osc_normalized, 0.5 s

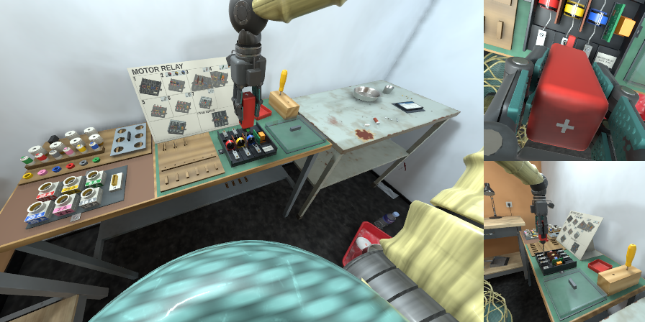R 575 -135 212, 0 0 -100, 15 -99 0, 42. Camera 126 -18 482, 66 -15 -74, -22 -98 0

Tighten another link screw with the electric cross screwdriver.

[-0.001, -0.001, -0.005, 0.000, 0.000, 0.000, 0.43]
